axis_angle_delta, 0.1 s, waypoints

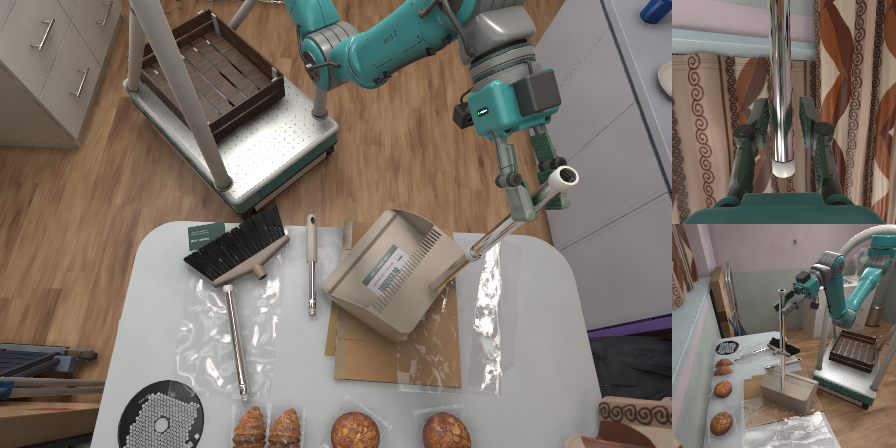R 1128 -208 495, 83 -34 -44, 37 93 -1, 31. Camera 1095 -510 856, -25 31 -92, 69 72 6

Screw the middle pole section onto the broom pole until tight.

position: 0.0 -0.1 -0.1; rotation: 0.01 0.01 1.00 30.2
